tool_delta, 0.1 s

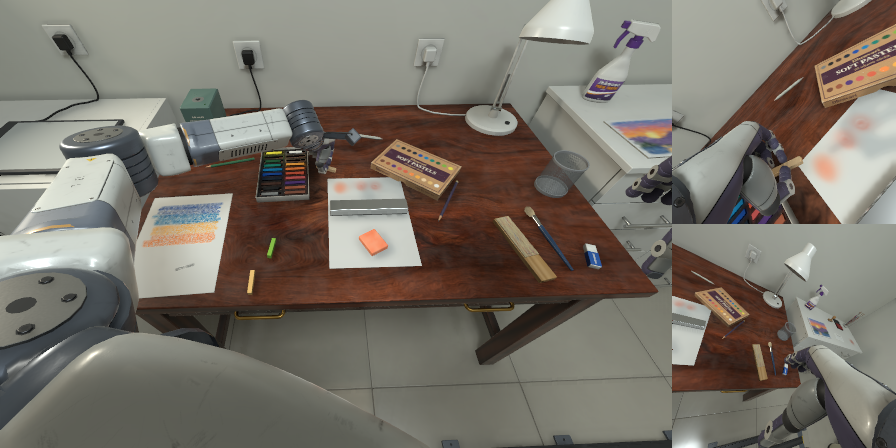R 337 244 196, 0 100 0, 47 0 88, 96, tips 15 -12 123, 21 106 124, 4 106 125, -13 107 122, -28 104 102. L -27 521 615, 1 100 0, -23 1 -97, 0, tips 17 -35 106, 19 -55 108, 7 -43 67, -10 -41 60, -22 -40 54. Base. Camera 1325, 0 78 63, 100 0 0

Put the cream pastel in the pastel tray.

R500500500 L435466500500499476500t500497499i500502498m500500500r500500500l501501500 B500500500
